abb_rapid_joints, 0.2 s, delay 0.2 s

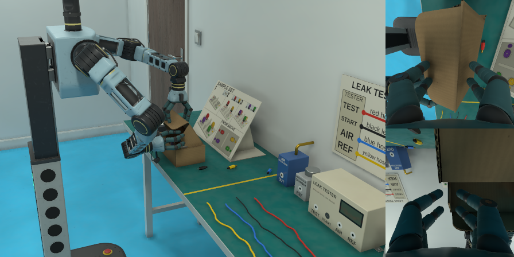R joints 42 27 -118 90 -57 -97 37, 442 -110 133, 100 1 7, -1 100 0, 23, tips 19 -20 131, 19 20 131, -19 20 131, -19 -20 131. L joints 76 11 -93 77 80 -83 -112, 469 -11 187, -4 -1 -100, 100 1 -4, 70, tips 18 43 131, 19 -44 131, -19 -43 131, -19 43 131. Torso joints 814. Base. Camera -181 -1689 831, 37 86 -36, 92 -39 1
T_ROB_R: MoveAbsJ [42.0,27.0,-118.5,90.4,-56.8,-97.2,37.4], vmax, fine, tool0;
T_ROB_R: g_MoveTo 23.1;
T_ROB_R: Set_thumb [18.8,-19.6,130.9];
T_ROB_R: Set_index [18.6,19.7,131.1];
T_ROB_R: Set_middle [-18.6,19.5,131.0];
T_ROB_R: Set_ring [-18.6,-19.6,130.5];
T_ROB_L: MoveAbsJ [76.3,10.6,-92.7,77.3,80.1,-82.5,-111.8], vmax, fine, tool0;
T_ROB_L: g_MoveTo 70.2;
T_ROB_L: Set_thumb [18.1,42.9,131.1];
T_ROB_L: Set_index [18.6,-43.5,131.1];
T_ROB_L: Set_middle [-18.6,-42.9,131.1];
T_ROB_L: Set_ring [-18.6,42.8,131.1];
Set_torso [813.7];
Set_base [0.0,0.0,0.0];

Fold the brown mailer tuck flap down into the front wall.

T_ROB_R: MoveAbsJ [39.6,42.1,-118.5,104.0,-66.1,-98.1,36.5], vmax, fine, tool0;
T_ROB_R: Set_thumb [18.8,-19.4,130.6];
T_ROB_R: Set_index [18.6,20.1,130.9];
T_ROB_R: Set_middle [-18.6,20.3,130.9];
T_ROB_R: Set_ring [-18.6,-19.5,130.6];
T_ROB_L: MoveAbsJ [76.2,10.5,-92.9,77.1,79.7,-82.2,-111.8], vmax, fine, tool0;
T_ROB_L: g_MoveTo 66.9;
T_ROB_L: Set_thumb [18.1,42.8,131.1];
T_ROB_L: Set_index [18.6,-40.6,131.8];
T_ROB_L: Set_middle [-18.6,-42.8,131.3];
T_ROB_L: Set_ring [-18.6,42.9,130.8];
Set_base [0.0,-0.1,0.0];
